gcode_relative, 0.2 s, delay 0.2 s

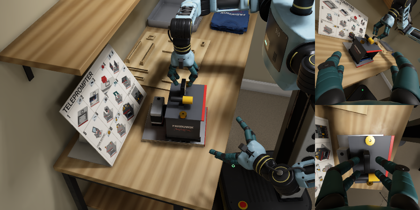R 431 -2 223, -3 2 -100, -98 20 4, 34, tips 19 -25 131, 19 25 131, -19 25 131, -19 -25 131. L 314 292 214, 48 -85 -20, -68 -51 53, 112, tips 19 66 131, 19 -66 131, -19 -66 131, -19 66 131. Base. Camera 521 958 1024, 1 -72 -69, -100 4 -5

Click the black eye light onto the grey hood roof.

T1 G91 G1 X-32.1 Y-11.7 Z21.4 A0.0 B0.0 C0.0 S33.7
